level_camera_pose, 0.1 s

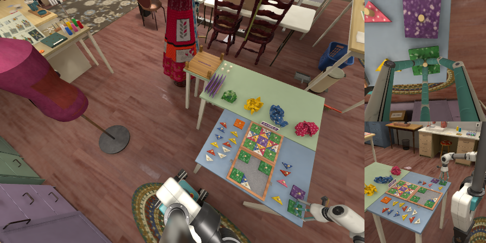R 714 1011 -107, 0 100 0, 41 0 -91, 8, tips 0 -11 199, 9 5 199, -9 5 199. Base. Camera 1035, -1 89 46, 100 1 0
R679753223500600500541500409008t500500500i500500500m500500500 B500500500

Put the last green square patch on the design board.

R678744224500600500541500409000t500503499i494496498m506497498
